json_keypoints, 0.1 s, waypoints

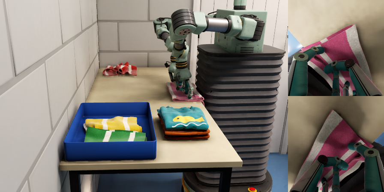R 322 -67 20, -13 0 -99, -99 -1 13, 56, tips 0 22 114, 37 21 147, -37 21 146. L 323 99 21, -13 0 -99, 99 1 -13, 56, tips 0 -22 115, 37 -21 147, -37 -22 147. Base. Camera 660 1574 506, -8 -95 -31, -100 8 1
{"right": {"points": [337.3, -66.3, 138.9, 359.8, -66.5, 15.1, 284.7, -67.1, 24.6], "thumb": [0.0, 21.8, 114.0], "index": [37.4, 21.4, 146.7], "middle": [-37.2, 21.2, 146.4]}, "left": {"points": [337.9, 99.4, 139.9, 360.2, 99.6, 16.1, 285.3, 99.2, 25.7], "thumb": [0.0, -21.7, 115.2], "index": [36.8, -21.0, 146.8], "middle": [-37.4, -21.6, 146.6]}, "base": [0.0, 0.0, 0.000]}

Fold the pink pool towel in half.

{"right": {"points": [337.2, -66.7, 135.8, 359.8, -66.8, 12.0, 284.7, -66.6, 21.5], "thumb": [0.0, 21.7, 114.3], "index": [37.6, 21.7, 146.7], "middle": [-37.4, 21.6, 146.5]}, "left": {"points": [338.0, 99.8, 136.2, 360.0, 100.1, 12.4, 285.7, 99.0, 21.9], "thumb": [0.0, -21.7, 116.6], "index": [37.5, -21.9, 146.7], "middle": [-37.5, -21.7, 146.6]}, "base": [0.0, -0.5, 0.000]}
